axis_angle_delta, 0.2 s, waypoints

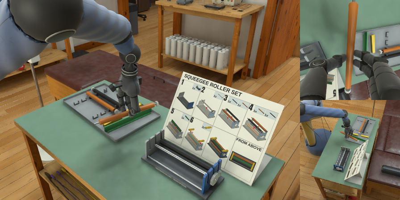R 399 -702 949, 11 10 -99, 74 66 15, 16, tips 0 -20 175, 15 19 178, -15 19 178. Base. Camera -484 -975 1548, 84 18 -51, 20 -98 -1

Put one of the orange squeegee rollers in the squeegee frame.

position: -3.3 -4.1 0.1; rotation: 0.06 -0.11 -0.99 17.1; gripper: 0.1; thumb: 0.0 1.8 -0.7; index: 0.0 -1.5 -0.6; middle: 0.0 -1.5 -0.6
base: 0.0 0.0 0.0
